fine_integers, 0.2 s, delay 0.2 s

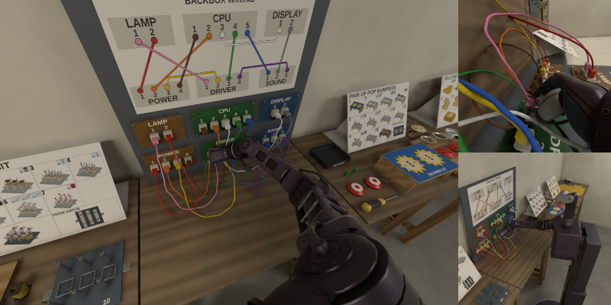R 601 -334 968, 68 -14 -72, 27 96 7, 6, tips 13 26 104, 15 52 105, 6 37 53, -9 36 47, -18 35 43. Base. Head -37 43. Camera 116 -53 1528, 58 -44 -68, -60 -80 0
60126,-33406,96760,3566,23444,-453,622,1299,2593,10390,1477,5220,10517,573,3729,5304,-878,3575,4728,-1838,3516,4265,0,0,0,-6443,7515

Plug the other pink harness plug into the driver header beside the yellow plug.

60484,-33539,96831,3526,23653,-599,0,1570,4965,9403,1700,2868,9455,575,3679,5326,-848,3553,4721,-1808,3518,4256,-6,3,2,-6445,7515
